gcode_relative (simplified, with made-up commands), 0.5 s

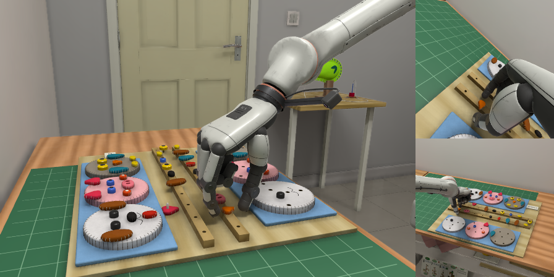R 689 -47 39, 7 1 -100, 98 18 7, 22, tips 21 36 176, 22 97 178, 9 62 105, -14 57 94, -31 56 85. Base. Camera 909 497 321, -30 -92 -26, -95 31 1

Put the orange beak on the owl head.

G91 G1 X0.4 Y-0.4 Z-0.6 A0.0 B0.0 C0.0 S15.2
M100 (thumb) -0.1 5.3 -0.1
M100 (index) 0.4 -4.5 -0.1
